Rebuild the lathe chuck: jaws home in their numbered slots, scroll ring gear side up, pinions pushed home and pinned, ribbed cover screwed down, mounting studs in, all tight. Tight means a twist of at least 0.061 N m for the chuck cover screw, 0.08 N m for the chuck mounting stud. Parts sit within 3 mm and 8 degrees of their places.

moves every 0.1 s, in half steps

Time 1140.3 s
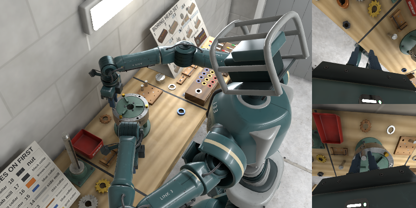C549 R453764477500600501517499599022e525710495 L479759396500600500499500600030e482699321

R500500500501456498500
hold
R500500500500500500500
hold
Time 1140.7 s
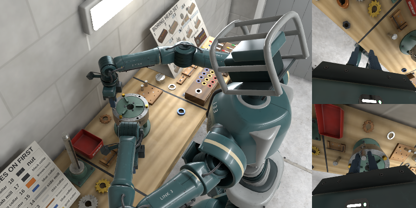C549 R453764477501600501506498600022e525710494 L479759396500600500499500600030e482699321

hold
hold
hold
R500500500500526500500
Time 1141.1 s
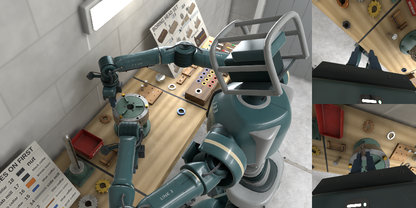C549 R453764477501600501509499600014e525710495 L479759396500600500499500600030e482699321

R500500500500572500500
R500500500500604500500
R499500502500614500500
R499500502502616501500
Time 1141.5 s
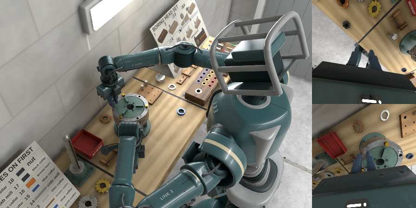C549 R453764477501600501576499565014e525710494 L479759396500600500499500600030e482699321

R499500502502616501500
R499500502502614501500
R499500502502614501500
R501500503502614501500
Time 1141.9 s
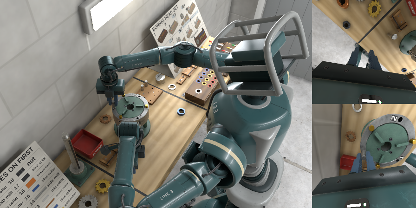C549 R452765477501600501600499495014e525710494 L479759396500600500499500600030e482699321

R501500503502616501500
R501500503502616501500
R501500503502616501500
R501500503502616501500
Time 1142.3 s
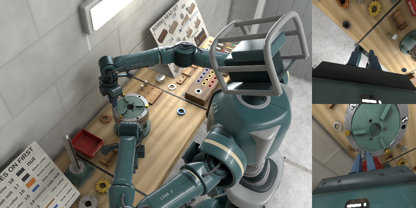C549 R452765477500600501551500414014e525710494 L479759396500600500499500600030e482699321

R502500501502614501500
R502500501503614499500
R502500501500616500500
R502500501500614500500e501508503 Le500500500
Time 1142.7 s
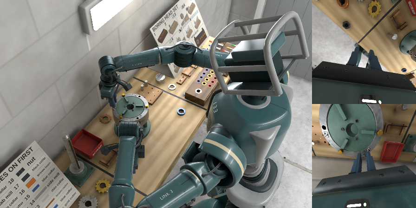C549 R452765477500600501466501406014e525710495 L479759396500600500499500600030e482699322

R502500501501616498500
R502500501502614501500
R502500501502616501500
R502500501500616500500
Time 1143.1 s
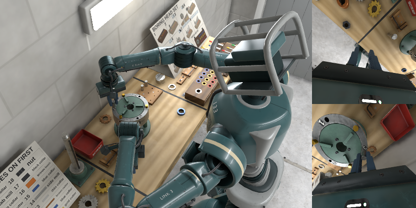C549 R452765477500600501406501466014e525711495 L479759396500600500499500600030e482699322

R502500501500616500500
R502500501500614500500
R500500500500616500500
R500500500500616500500
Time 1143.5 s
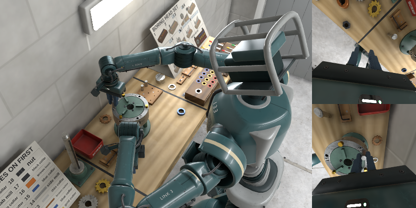C549 R453765477501600501413500549015e525711495 L479759396500600500499500600030e482699321

R501500498500618500500
R500500500500590500500
R500500500500544500500
hold
